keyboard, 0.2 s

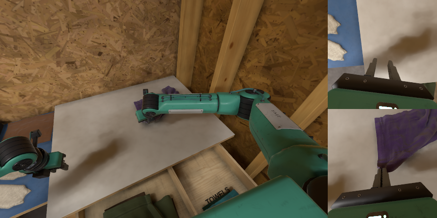R -91 571 527, -20 88 42, 90 -1 44, 3. L -407 562 258, -5 97 25, 98 0 21, 33. Base. Head -20 43. Camera 784, 0 69 73, 100 0 0

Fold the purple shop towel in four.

R> d1 w1 z3 L> d1 B -1 2 -0.2
